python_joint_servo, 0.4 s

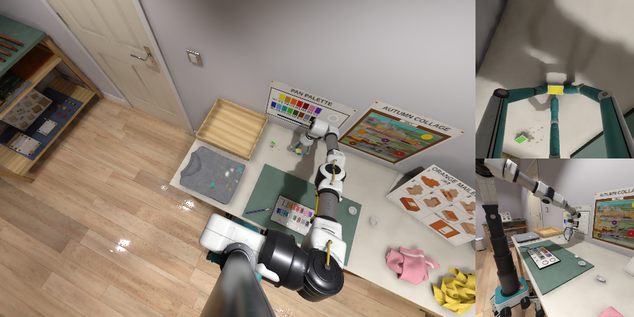R joints 65 8 -103 15 -73 66 0, 661 -116 814, -8 12 -99, -99 -8 7, 24, tips 0 -21 199, 18 13 200, -10 6 197. Torso joints 539. Base. Camera 28 16 2038, 33 15 -93, 40 -92 0
arm.servo_j([1.136, 0.137, -1.798, 0.260, -1.273, 1.145, -0.008])
arm.gripper.move(0.024)
arm.move_thumb(0.000, -0.021, 0.199)
arm.move_index(0.018, 0.013, 0.200)
arm.move_middle(-0.010, 0.006, 0.197)
torso.move(0.539)
base.move(0.000, 0.000, 0.000)

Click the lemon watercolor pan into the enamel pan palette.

arm.servo_j([1.197, 0.263, -1.818, 0.530, -1.314, 1.131, 0.156])
arm.gripper.move(0.009)
arm.move_thumb(0.000, -0.015, 0.198)
arm.move_index(0.012, 0.006, 0.197)
arm.move_middle(-0.011, 0.006, 0.198)
